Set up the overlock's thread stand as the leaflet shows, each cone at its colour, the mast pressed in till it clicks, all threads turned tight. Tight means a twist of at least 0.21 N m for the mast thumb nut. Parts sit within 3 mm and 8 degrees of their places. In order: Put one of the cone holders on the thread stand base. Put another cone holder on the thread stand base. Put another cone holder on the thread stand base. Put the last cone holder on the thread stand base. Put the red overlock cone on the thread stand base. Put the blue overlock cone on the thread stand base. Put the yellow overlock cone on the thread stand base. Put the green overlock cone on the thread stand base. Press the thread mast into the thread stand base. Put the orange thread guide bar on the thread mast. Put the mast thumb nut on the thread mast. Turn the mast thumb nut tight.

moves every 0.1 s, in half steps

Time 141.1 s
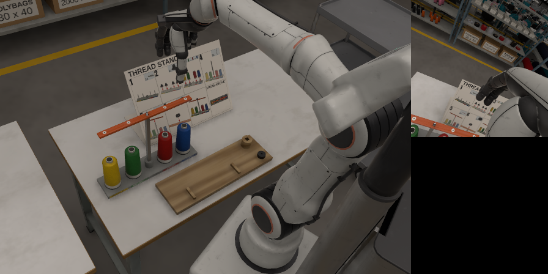C548 R489662467493600494459502591104t521504677i533629678m509630678r486557594l470555584e567599354

R574576510501530496500t500512500i500488500m500488500
R574576510503530496500t500510500i500488500m500488500
R576576512503530496500t500510500i500490500m500488500
R574576510501528494500t500507500i500495500m500495500
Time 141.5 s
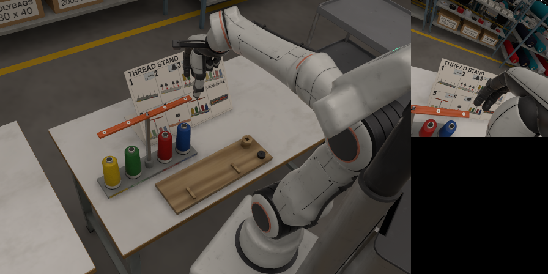C548 R505679469494600497481502598073t521519677i533612678m509614678r486557594l470555584e568600348

R572578511501528494500t500502500i500498500m500497500
R574578512503530496500t500498500m500499500
R574578512503530496500t500504500i500496500m500496500r500500499l500500499
R574578510501530496500t500502500i500499500m500499500r500500501l500500501
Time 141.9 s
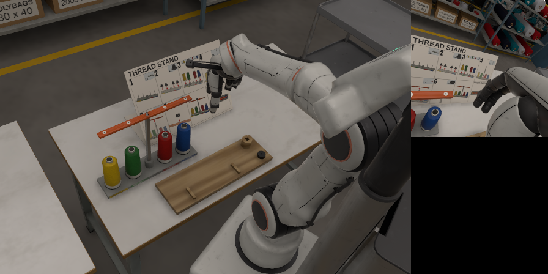C548 R524698472495600499506501600063t521523677i533608678m509608678r486557593l470555584e566600349

R572576511501530496500t500505500i500498500m500498500r500500499l501500500
R574576510503528494500t500499500i500502500m500501500r500500501l500500501
R574576510503528494500t500499500
R572576511501530496500
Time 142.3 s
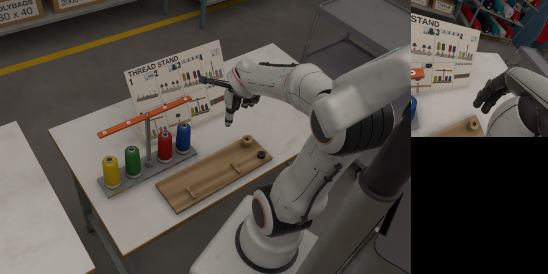C548 R540715474497600501527500596061t521525677i533608678m509608678r486557594l470555585e562598355

R574578510501530496500
R574578510501530494500
R572574511503530494500
R572574511503530496500
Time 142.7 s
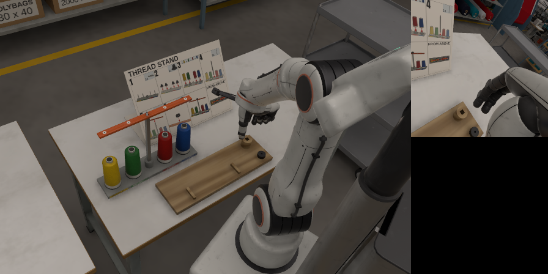C548 R556733477499600501548499588062t521525677i533608678m509608678r486557594l469555585e558597371

R572576511503530496500
R570572511503530494500
R564566510503528494500
R551552507501522496500
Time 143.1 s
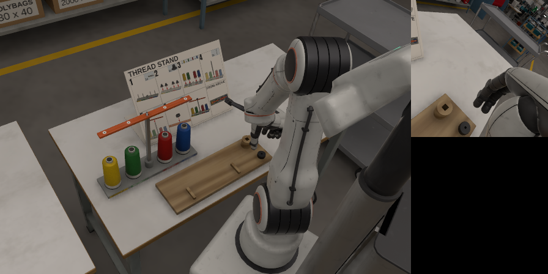C548 R570747479501600502564498577062t521525677i533608678m509608678r486557594l469555585e557600391

R537536507501516496500
R519518504
hold
hold
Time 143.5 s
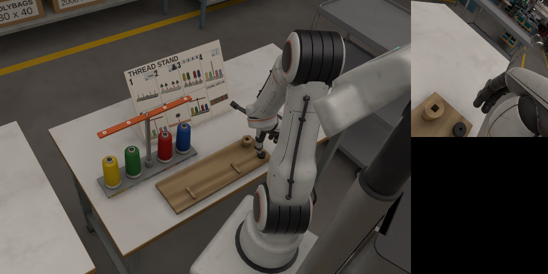C548 R577754480502600503571496571062t521525677i533608678m509608678r486557594l469555585e557603398

R500498500
R500502502t500503500i500497500m500498500
R497518504t500505500i500495500m500495500
R491536505t500505500i500495500
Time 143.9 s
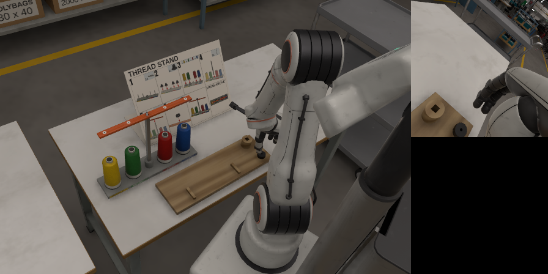C548 R577755481503600503570496571059t521526677i533607678m509607678r486557594l469555585e557603400

R492548503t500505500i500495500m500495500
R496550501502502498500t500504500i500495500m500495500
R500544498t500504500i500495500m500495500
R500534498t500504500i500495500m500495500
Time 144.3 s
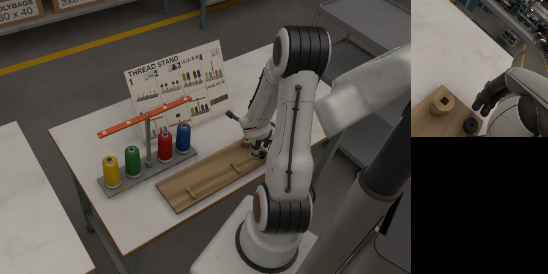C548 R575767481504600503571495570045t522533677i533599678m509599678r486557594l469555585e555609412

R500516500t500505500i500495500m500495500
R500504500500500500500t500505500i500495500m500495500
Rt500505500i500495500m500495500
R500498498t500505500i500495500m500495500
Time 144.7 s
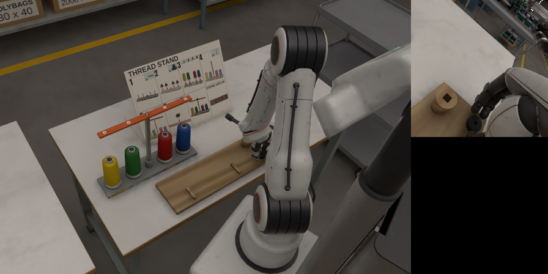C548 R575769482504600503571495570032t522538677i533592678m509592678r486557594l469555585e555610414

Rt500505500i500495500m500495500
Rt500505500i500495500m500495500
Rt499500500i500494500m500495500
Rt500502499i500498499m500499500
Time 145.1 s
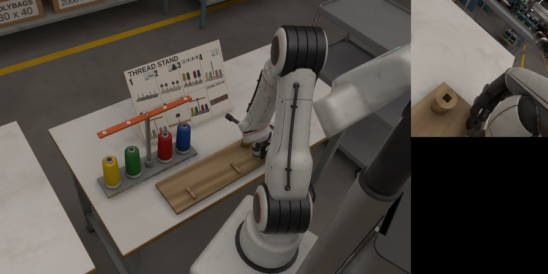C548 R575769482504600503571495570024t522542677i534588679m509587678r486557594l469555585e555610414

Rt500510497i500497498m500498498r500501498l501500498
Rt501518496i499495498m500496498r500500496l501501496
Rt502520495i499492498m500493497r500500496
Rt502517495r500500496l501501496
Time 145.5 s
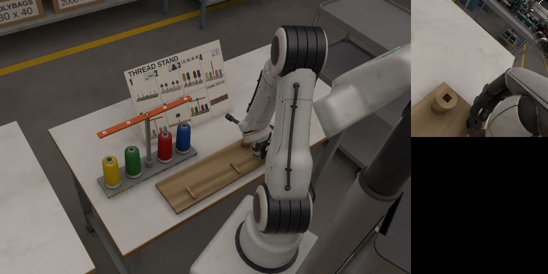C548 R575769482504600503571495570022t522544676i534588678m509588678r486557591l470556582e555610414

Ri498490497m499491496r500500496l501501496
Rt501516495r500500496
Rr500501496l500501497
Rm500492497r500501496l500501497
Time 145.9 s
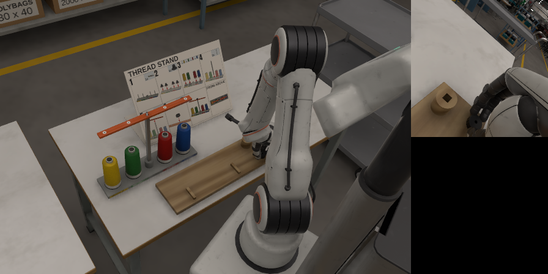C548 R575769482504600503571495570021t522545676i534588678m508587677r486557586l470557577e555610414

R500496498
R498476498r499501496l500501497
R494454499500498500500
R482434498500492500500
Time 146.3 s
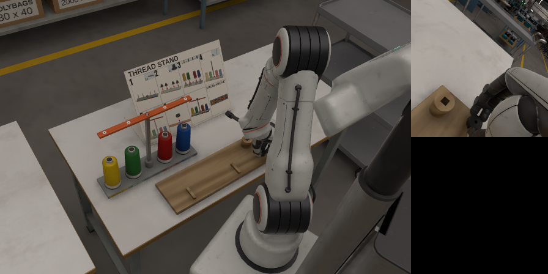C548 R575764481504600504571495571021t522545676i534588678m509587677r486558581l469559573e555607409

R465424495500486502500r500502499l500501499
R448424491500480502500
R434426491500474500500
R428428491498472500500r499502499
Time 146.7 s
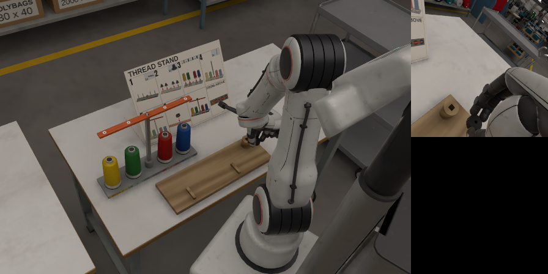C548 R564747480504600505560494580021t522545676i534587678m509587677r486560580l469560572e555600389

R428426491498472502500
R428426489498472502500
R428426489500472502500
R430428491500472502500
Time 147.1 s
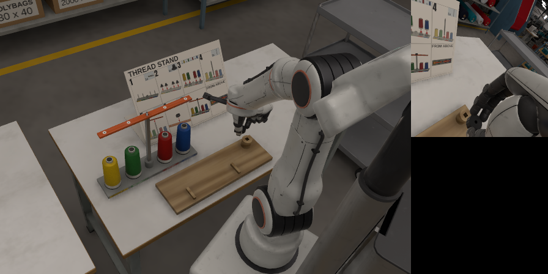C548 R548731478503600506542494590021t522545676i534587678m509587677r485561579l469560572e558597370

R430428491498472502500
R428426491498472502500
R428426491498472502500
R426430492498472502500
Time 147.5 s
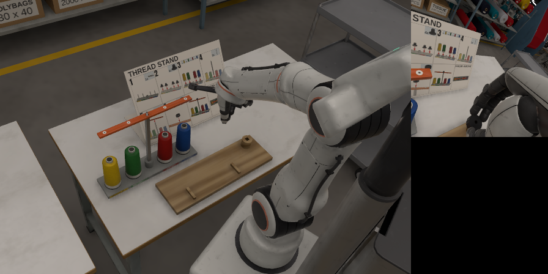C548 R534716476502600506526493596021t522545676i534587678m509587677r485561579l469560572e563598357

R422434490498472502500
R418442489498472502500
R412450490498470502500
R406460488498470502500
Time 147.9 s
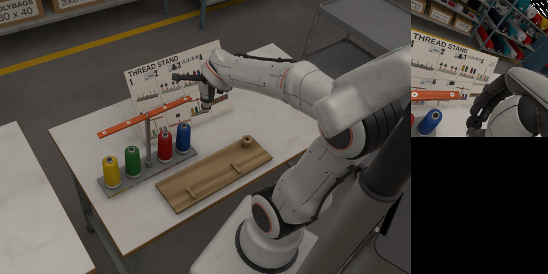C548 R514701473501600506502494600021t522545676i534587678m509587677r485561579l469560572e566599354

R401472487498472502500
R399484485498472502500
R397492486498472502500
R405496486498474502500
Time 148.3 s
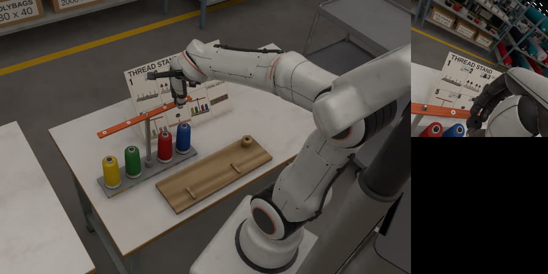C548 R492697470501600506481495598021t522545676i534587678m509587677r485561579l469560572e564598360

R412498488498476502500
R430500489498480502500
R451500493499486504500
R473500498501492504500
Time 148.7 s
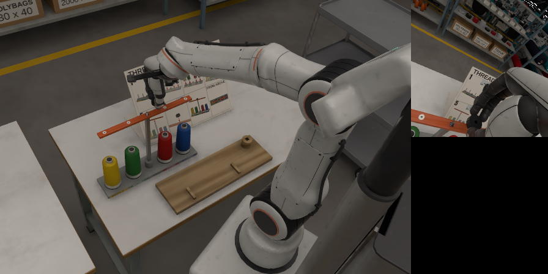C548 R478697468500600505468496595021t522545676i534587678m509587677r485561579l469560572e560597366

hold
R502500500t500516496i498489497
hold
R499500496
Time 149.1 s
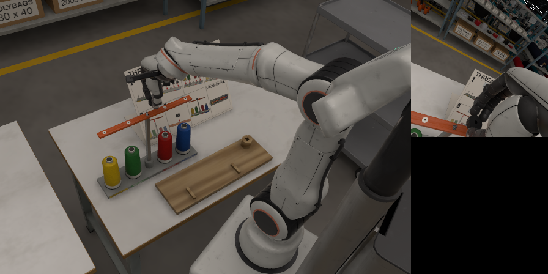C548 R475697468499600505466495594021t522544677i533587678m509586677r485561579l469560572e560597366

R488506485
R476512475
R476516475
R485516482
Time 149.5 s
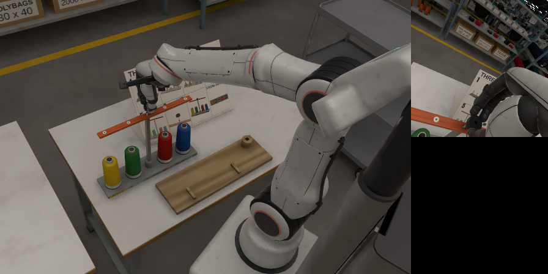C548 R471699464499600505466495594021t521544677i533586678m509586677r485561579l469560572e559597367

R495512491
R500504498
R500500500498500500500
hold
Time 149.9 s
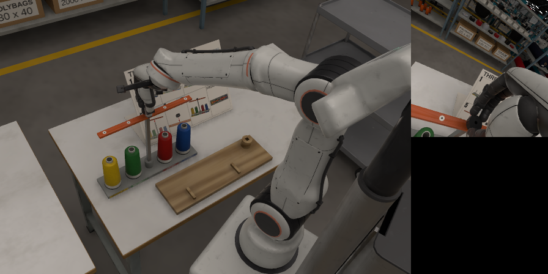C548 R470701463499600505466495594021t521544677i533586678m509586677r485561579l469560572e558597368

R502498500
R502498500
R500498502
R501500504
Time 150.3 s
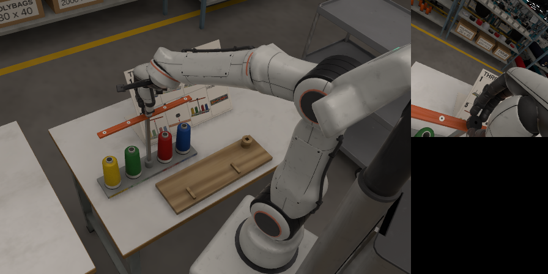C548 R470701463499600505466495594021t521544677i533586678m509586677r485561579l469560572e558597368

R501502504
R503506504
R503506506
R503506506
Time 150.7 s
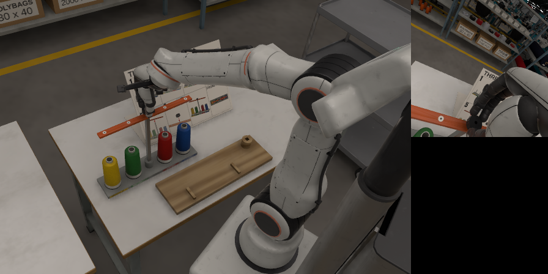C548 R470702464499600504466496594021t521544677i533586678m509586677r485561579l469560572e557597368

R503504504
R502506500
R502508498
R502508498
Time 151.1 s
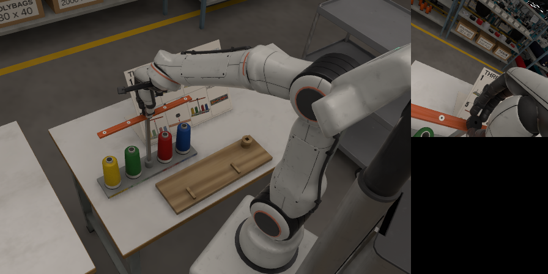C548 R470704464499600504466495594021t521544677i533586678m509586677r485561579l469560572e557597369

R502504498
hold
hold
R502504498498526500500
R502504500498554500500
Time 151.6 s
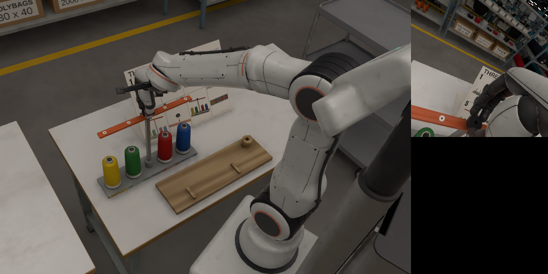C548 R470704464499600504473496596021t521544677i534587678m509587677r485561579l469560572e556597370

R502504500500568498500
R502504500500576498500
R502504500499580496500
R502504502499582496500
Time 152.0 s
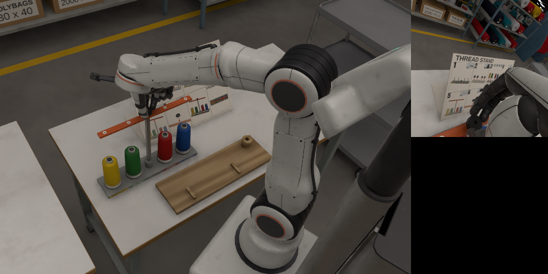C548 R470704464500600505529495596021t522544677i534587678m509586677r485561579l469560572e545599376

R502504502499584496500
R502502502497584496500
R504502503497582496500t501518495m500494498
R504502503498582498500
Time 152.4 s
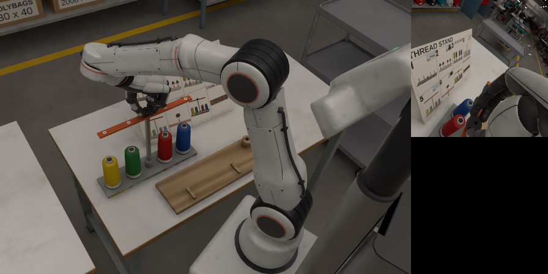C548 R470704464503600504580496559021t521543677i533586678m509586677r485561579l469560572e527605387

R504502503498582498500
R504502503498582498500
R506502503498582498500
R506502503498584498500
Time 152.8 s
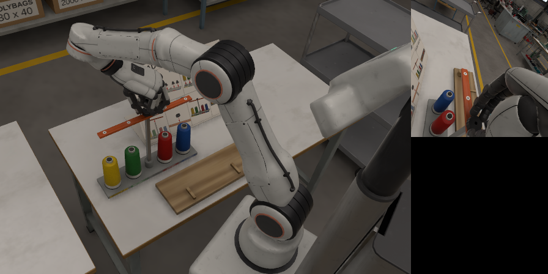C548 R470704464504600501600496501021t520543677i533585678m509586677r485561579l469560572e515615399

R506500503498584498500t503519495i499492497
R506500503498582498500
R506500503498584500500
R506500503498584500500
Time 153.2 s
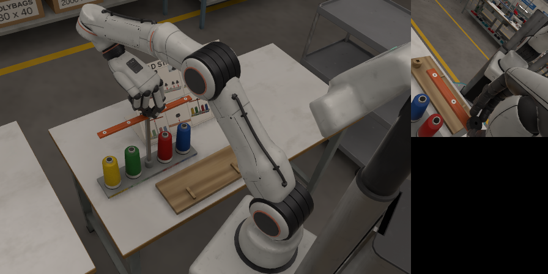C548 R470704464504600498585495448021t520543677i534585678m509586677r485561579l469560572e512624411

R506500503500582500500
R506500503500582502500t505519495
R506500501500580502500
R506500501498580502500
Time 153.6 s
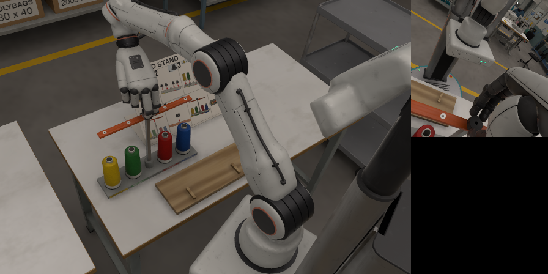C548 R470705464503600496538496408021t520543677i534585678m509587678r485561579l469560572e517625417

R506500501498570502500
R506500501501540504500
hold
R504500501500502502500
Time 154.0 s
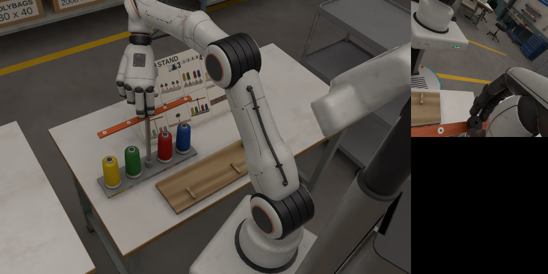C548 R470704464500600495500495400021t520544677i534586678m509587678r485561579l469560572e523621417

R504500501t506518495i498491497m499492497
hold
Rt503512497i499494498m500495498
R506500501500496500500t500503500i500498500m501499500
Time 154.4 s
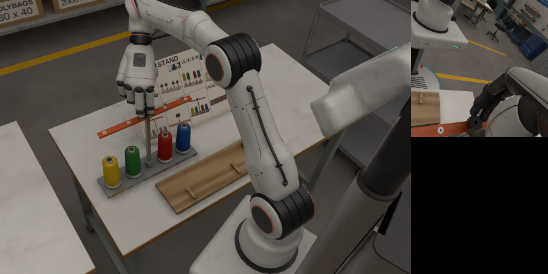C548 R470704464500600495499495400021t522544677i534586678m508587678r485561579l469560572e523621417

R506500501500494500500t499499500i500501500m501501500
R504500501500494500500t499499500m500502500
R504500499500486500500t500498500i500502500m500502500
R504500499500458500500t500497500i500502500m500502500
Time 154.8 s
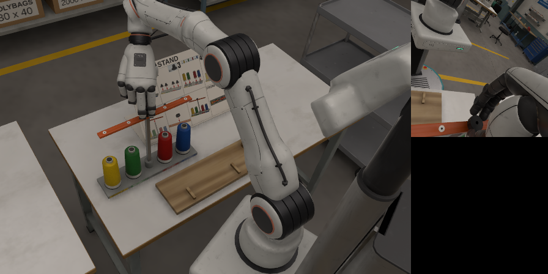C548 R470705464500600495506495400026t521542677i534588678m509590678r485561579l469560572e522622417

R502498500502432500500t500495500i500506500m500505500r500499502l500499502
R500500498502420498500t500497500m500505500r500500505l501497507
R499500496499418496500t501499500r500499506l501498505
R500500498500416498500m500501500r501495506l501498507
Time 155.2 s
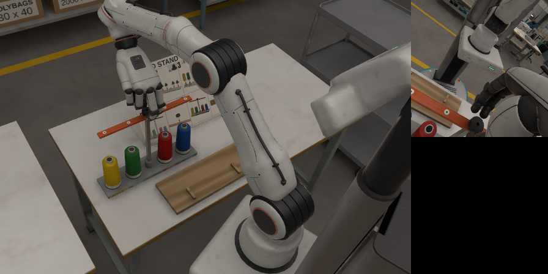C548 R470705464501600496552496415035t520538677i534594678m509595678r485561584l469558577e515625415

R500500498502414498500r501496506l501498505
R501500496502412498500m500499500r500499506l501498504
R499500496502410498500r499501505l501500502
R500498498502410498500l500500502
